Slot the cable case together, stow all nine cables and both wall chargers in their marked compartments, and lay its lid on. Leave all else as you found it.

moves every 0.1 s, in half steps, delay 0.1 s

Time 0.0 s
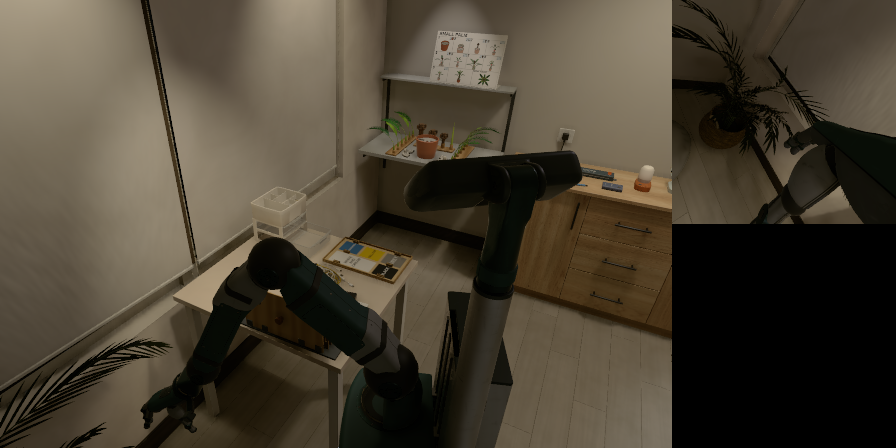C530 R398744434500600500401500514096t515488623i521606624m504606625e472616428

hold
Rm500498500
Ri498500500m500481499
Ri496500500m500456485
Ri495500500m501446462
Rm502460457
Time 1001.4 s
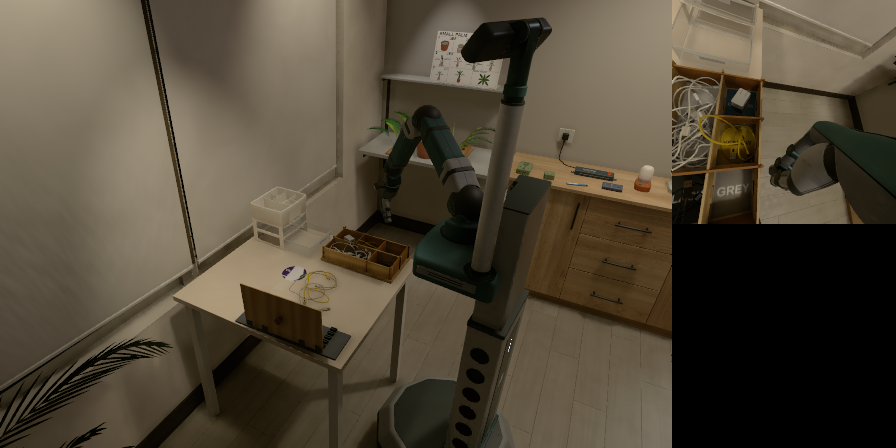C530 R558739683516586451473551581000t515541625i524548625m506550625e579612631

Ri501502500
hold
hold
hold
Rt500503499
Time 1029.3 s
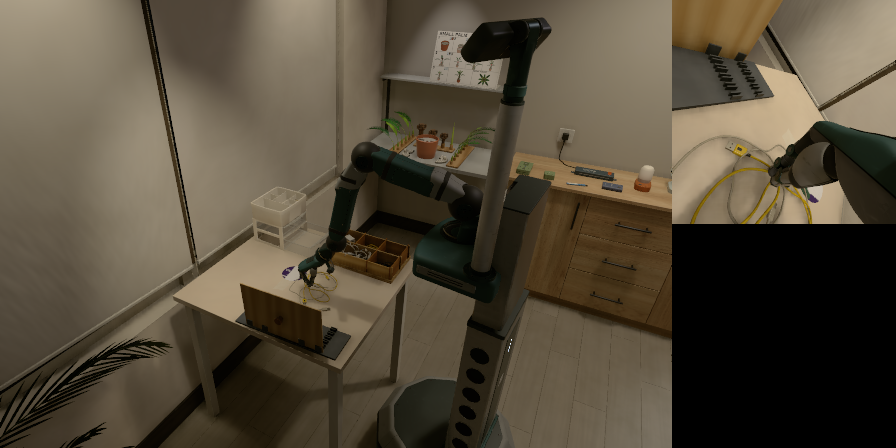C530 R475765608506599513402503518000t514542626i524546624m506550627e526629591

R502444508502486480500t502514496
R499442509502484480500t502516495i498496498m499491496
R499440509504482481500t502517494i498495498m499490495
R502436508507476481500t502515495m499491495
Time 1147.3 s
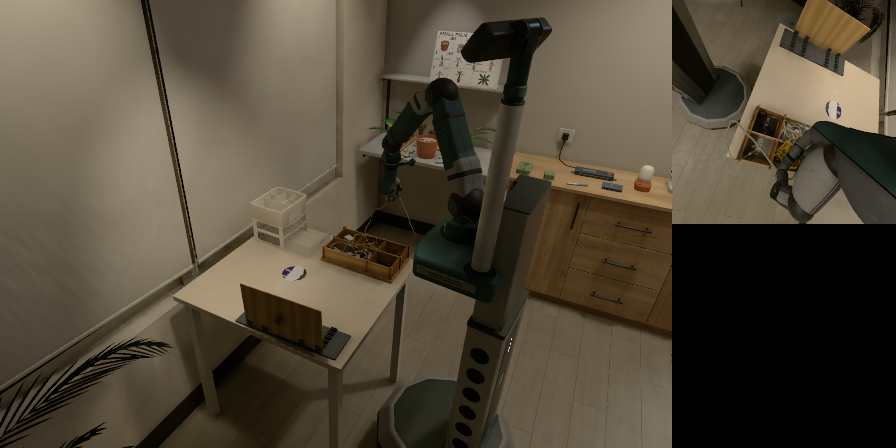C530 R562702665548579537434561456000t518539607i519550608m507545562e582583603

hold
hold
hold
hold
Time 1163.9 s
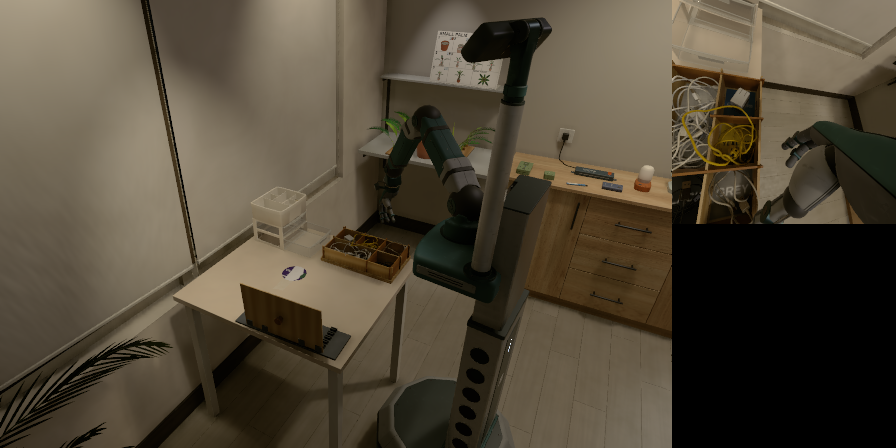C530 R558739683516586451473551582091t515493624i524604625m506594626e579612632

hold
hold
Rt500499500m500501500
hold
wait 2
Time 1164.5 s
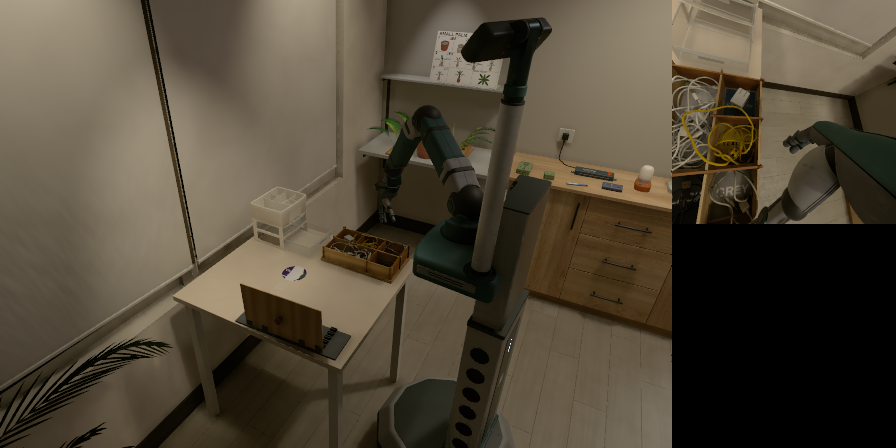C530 R558739683516586451473551582096t515488623i524606624m506607625e579612632

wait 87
R508502491504496500500t500504501i500497501m500497500
R515504483508494502500t500510501i500492501m500495500
R519506479509494501500t500509501m500495500
R519506479509492501500t500507500i500495500m500495500
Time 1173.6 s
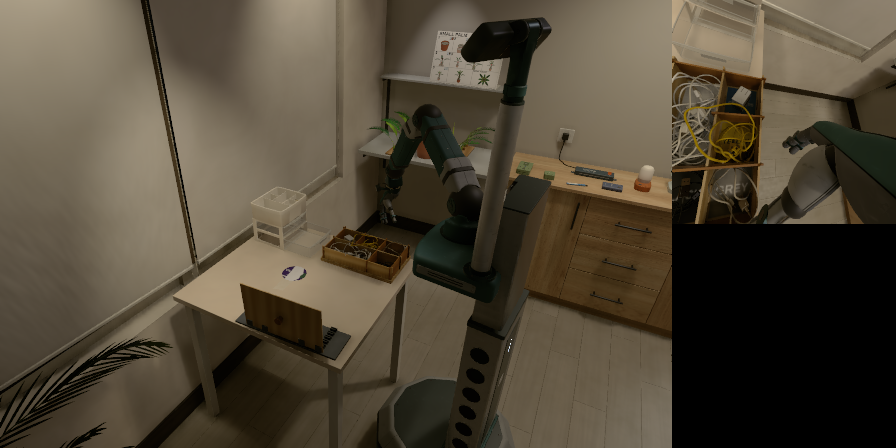C530 R560740681517588455471548583091t515495624i524600626m506603625e580610630

R518508481509492501500t500506500i500495500m500495500
R518506481511492502500t500506500i500495500m500495500
R519506479511494502500t500507500i500495500m500495500
R518508478509494501500t500506500i500495500m500495500
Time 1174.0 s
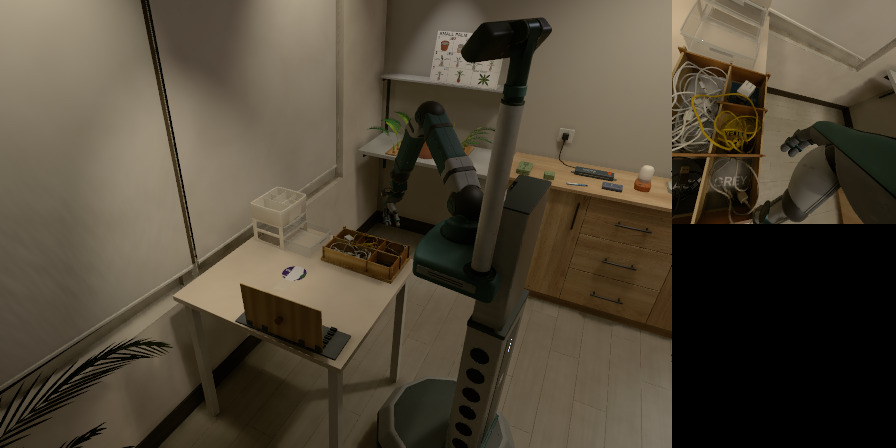C530 R563741678518590461466543584079t515502624i524594625m506598625e581607629

R517508480509492501500t500506500i500495500m500495500
R518506481509492501500t500505500i500495500m500495500
R519506479509492501500t500505500i500495500m500495500
R519508479510494499500t500505500i500495500m500495500
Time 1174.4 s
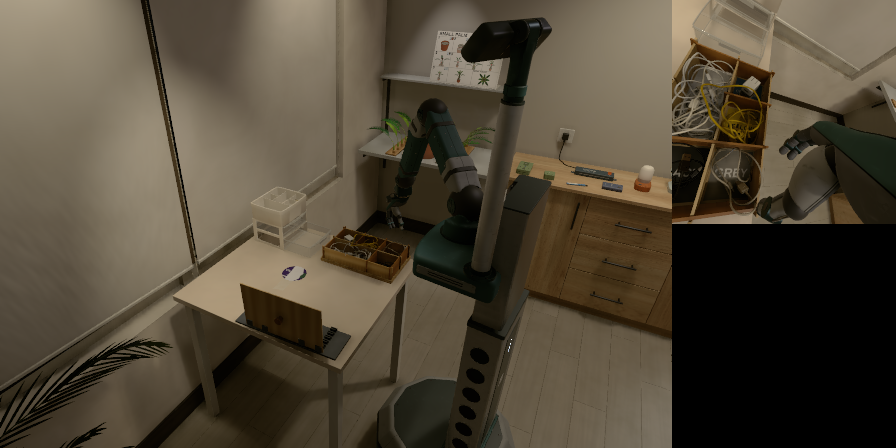C530 R567743674519593468462537585066t515509624i524588625m506591625e582605628

R518508481510494499500i500495500m500495500
R518508481510494499500t500504500i500495500m500495500
R518508481510492499500t500503500i500495500m500495500
R519508479510494499500t500503500i500495500m500495500
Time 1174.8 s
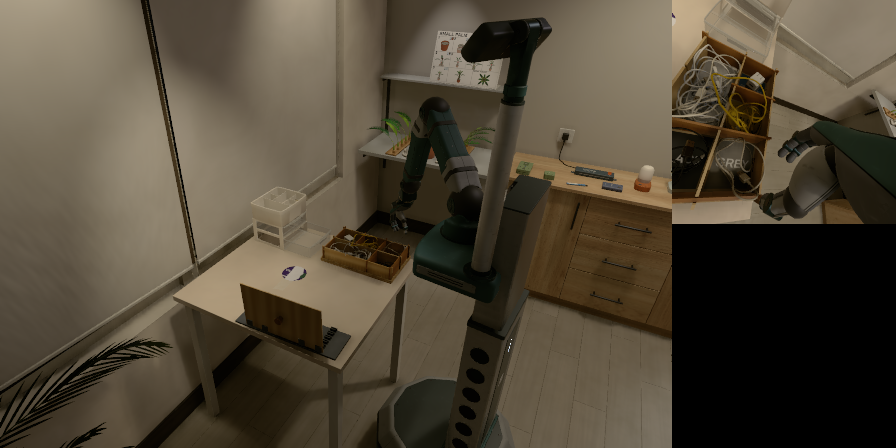C530 R571745670521595476458531585054t515514624i524581625m506585625e584604627

R519506479510494499500t500503500i500495500m500495500
R518506481510494499500t500503500i500495500m500495500
R518508481510494499500t500503500i500495500m500495500
R519510479510494499500t500503500i500495500m500495500
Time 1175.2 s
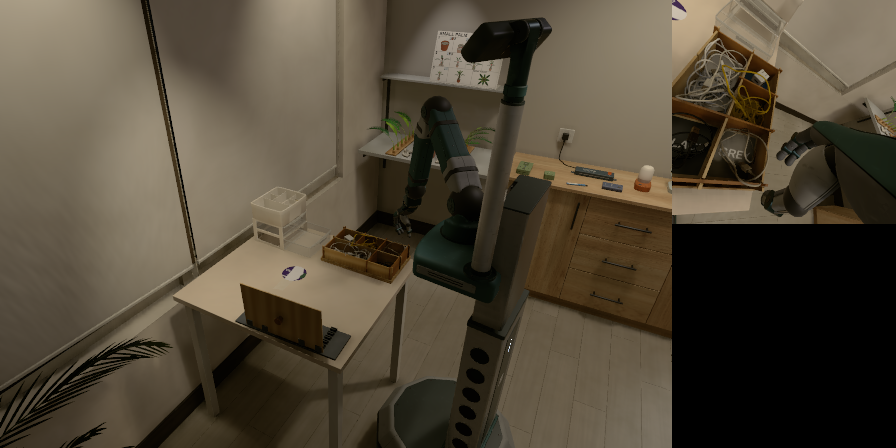C530 R575746665523596485454524585043t515518624i524574625m506578625e585603627

R519508479511494497500t500503500i500495500m500495500
R517506480510494499500t500499500i500495500m500495500
R510504487505496499500i500495500m500495500
R505502496503498499500i500495500m501495500
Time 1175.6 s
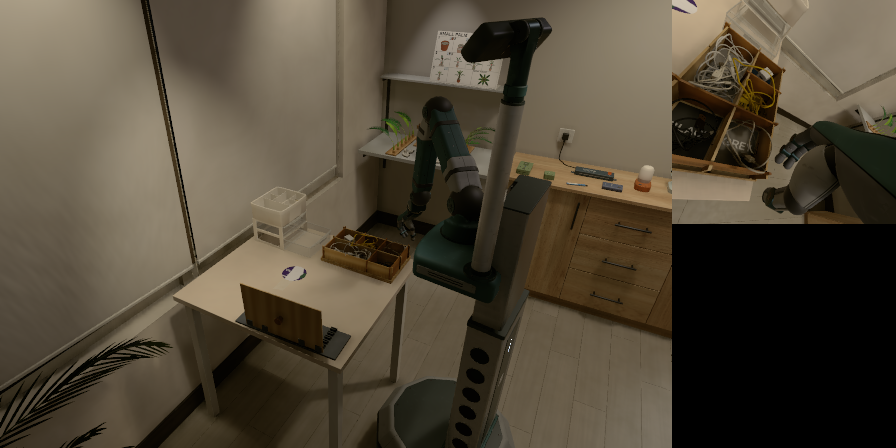C530 R578748661524597493451519585035t515520624i523568625m506571625e586604628

Ri500495500m501495500
Ri500495500m500495500
Ri500495500m500495500
Ri500495500m500495500
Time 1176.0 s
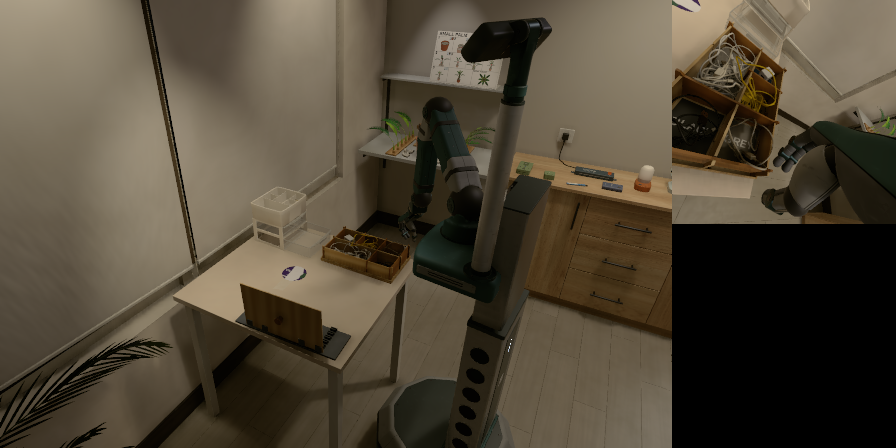C530 R579748661525597494450518585030t515518624i524562625m507565625e586604628

Ri500495500m500495500
Ri500495500m500495500
Ri500494500m500495500
Ri500494500m500495500
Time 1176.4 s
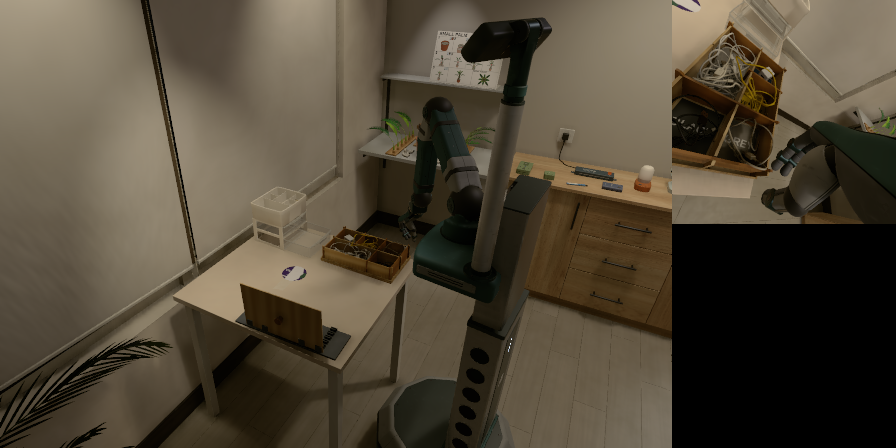C530 R579748661525597494450518585024t515518624i524556626m507559625e586604628

Rm500495500
Rm500494500
Rt500506500i500498499m500499499
Rt500510499i499497498m500498498
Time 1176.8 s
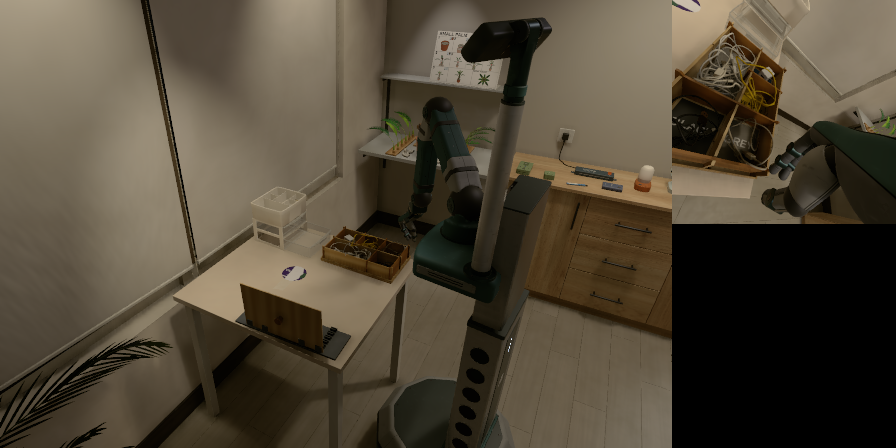C530 R579748661525597494450518585018t515519624i524550626m507552626e586604628

Rt500508500i500501500m500498500
Rt500507500i501502501
Rt500505501
Rt500506500
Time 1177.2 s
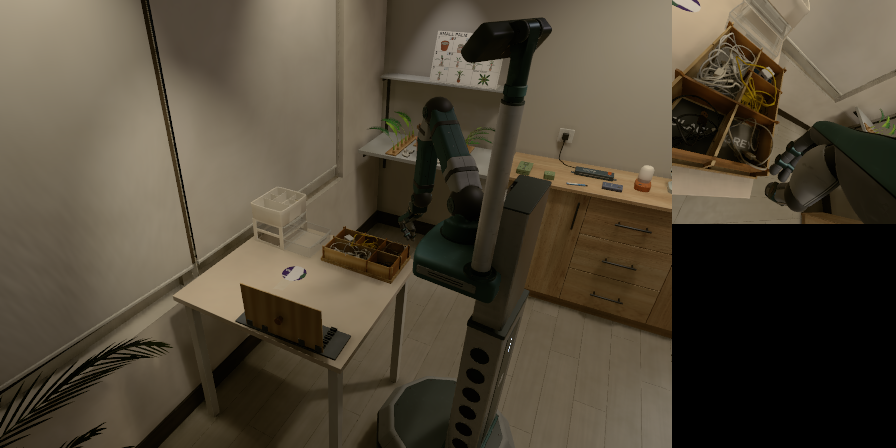C530 R579748661525597494450518585007t515529624i524551626m507551625e586604628

Rt500506500
Rt500507500
Rt500506500
Rt500506500
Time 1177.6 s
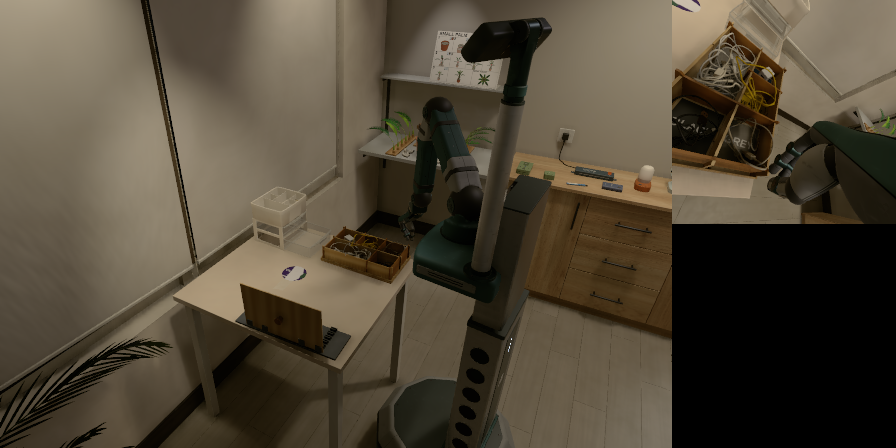C530 R579748661525597494450518585000t515536624i524551626m507550625e586604628

Rt500505500
Rt500502500i499499500
Rt500505498i499497499m500498499
Rt500508497i499496498m499496498
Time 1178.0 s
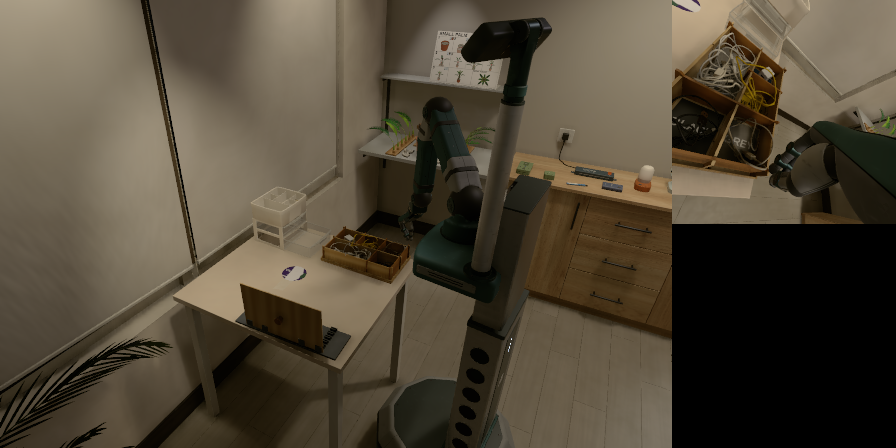C530 R579748661525597494450518585000t516540625i524551626m507550625e586604628

Rt501510497i499495498m499495498
Rt500503499i499499499m500499499
R501518494506500501500
R502544485512500503500
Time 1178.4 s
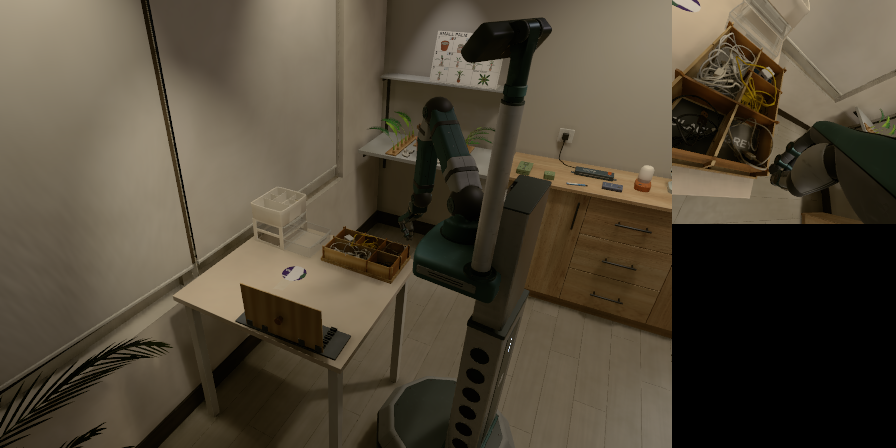C530 R579748661524597494450518585000t515541624i524550625m506550625e586605629

R501556487512500503500
R496550495506498501500
R484532507502496501500
R473514514500494500500i500497499m499496499
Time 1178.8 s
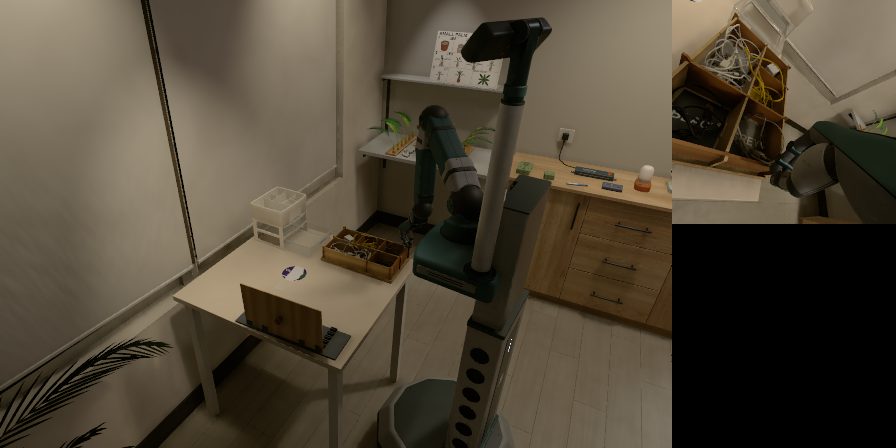C530 R579757660523597500450512586000t515541624i523551625m507550625e585614634

R466506519498492499500t501507498i499494499m499494499
R465506521494492499500t501510497i499493498m499494498
R464506518494492499500
R464504518497492501500
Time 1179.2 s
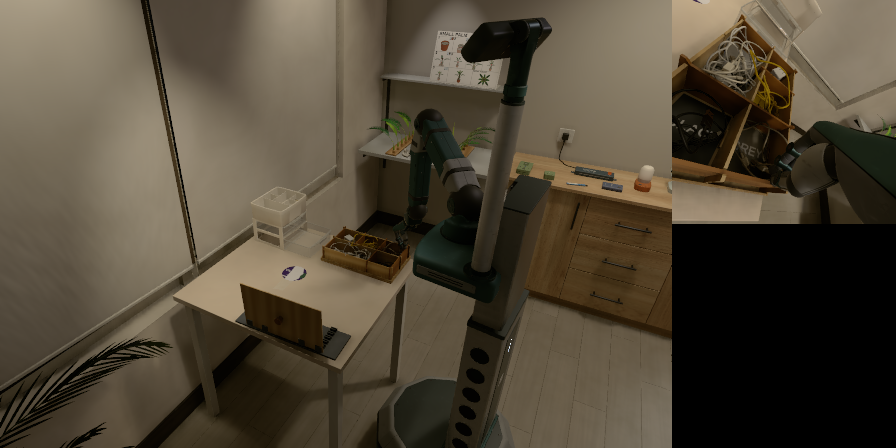C530 R573760663524597499446514583000t515541624i524549625m506548625e581616635

R465508512500492500500i498495498
R469516501500494500500
R477524491500494500500
R483530485
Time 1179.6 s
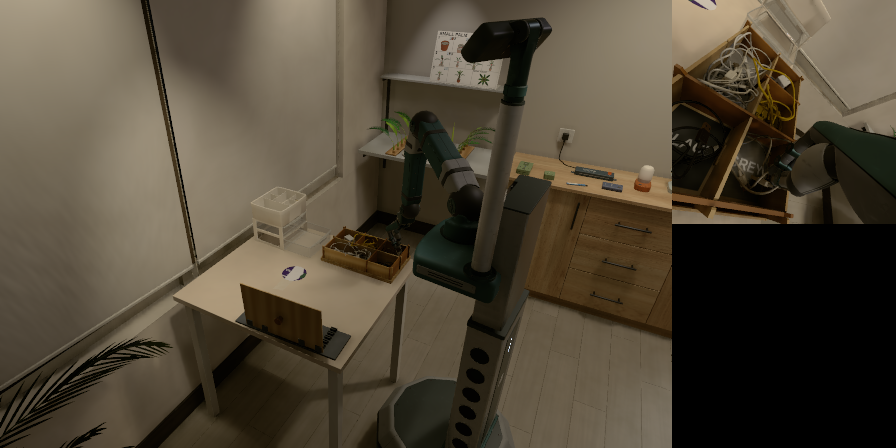C530 R565762665524597500441515579000t515542624i524548625m506548625e576619635

R488534484502496501500
R490536490503498502500
R491534492503498502500
R494526494503498502500
